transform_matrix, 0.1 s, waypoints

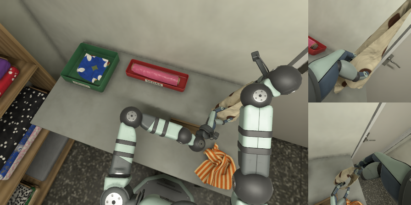R 581 -112 405, 15 34 -93, 64 -75 -17, 0, tips 12 37 103, 17 46 105, 3 45 104, -11 42 102. L 545 -108 188, 51 -86 -8, -86 -51 -1, 25, tips 13 -21 105, 18 -58 106, 3 -58 105, -10 -59 102. Base. Camera 164 101 957, 38 15 -91, 35 -94 -1
right matrix: 0.755 0.637 0.154 0.581 0.565 -0.752 0.341 -0.112 0.333 -0.170 -0.927 0.405; gripper: 0.000; thumb: 0.012 0.037 0.103; index: 0.017 0.046 0.105; middle: 0.003 0.045 0.104; ring: -0.011 0.042 0.102
left matrix: 0.035 -0.859 0.511 0.545 -0.075 -0.512 -0.855 -0.108 0.997 -0.008 -0.082 0.188; gripper: 0.025; thumb: 0.013 -0.021 0.105; index: 0.018 -0.058 0.106; middle: 0.003 -0.058 0.105; ring: -0.010 -0.059 0.102
base: 0.000 0.000 0.000

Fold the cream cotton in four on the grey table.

right matrix: 0.755 0.637 0.154 0.581 0.565 -0.752 0.341 -0.112 0.333 -0.171 -0.927 0.404; thumb: 0.014 0.048 0.098; index: 0.017 0.037 0.101; middle: 0.003 0.045 0.103
left matrix: 0.041 -0.863 0.503 0.544 -0.074 -0.504 -0.860 -0.106 0.996 -0.001 -0.084 0.181; gripper: 0.026; thumb: 0.013 -0.020 0.105; index: 0.018 -0.058 0.105; middle: 0.003 -0.059 0.105; ring: -0.010 -0.060 0.102
